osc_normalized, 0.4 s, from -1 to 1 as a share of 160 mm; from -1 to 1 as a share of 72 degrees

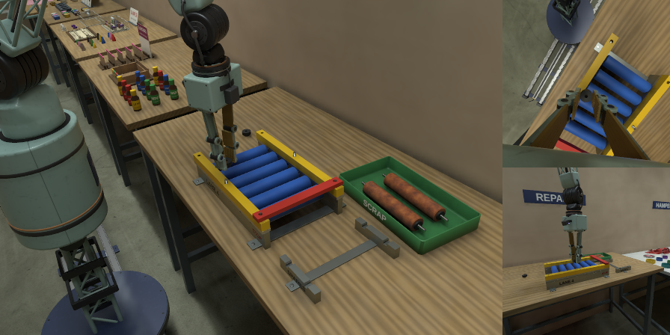R 437 -411 147, 1 2 -100, 91 42 2, 30. Base. Camera 71 -1301 715, 37 76 -54, 86 -49 -10

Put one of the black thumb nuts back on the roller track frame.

[-0.088, -0.100, -0.078, -0.002, -0.002, 0.030, 1.00, 0.000, 0.000, 0.000]
